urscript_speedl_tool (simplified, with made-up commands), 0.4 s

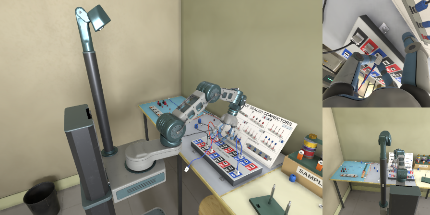R 359 646 955, -35 92 -16, 41 0 -91, 12, tips 0 -15 157, 97 0 156, 0 16 158, -97 0 156. Base. Camera 731, -2 40 92, 100 5 0

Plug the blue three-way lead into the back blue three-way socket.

speedl(in_tool([-0.004, 0.000, 0.010, 0.00, -0.07, 0.00]), a=5)
rq_move(255)
set_thumb([0.000, 0.000, 0.000])
set_index([0.000, 0.000, 0.000])
set_middle([0.000, 0.000, 0.000])
set_ring([0.000, 0.000, 0.000])
set_base([0.000, 0.000, 0.000])
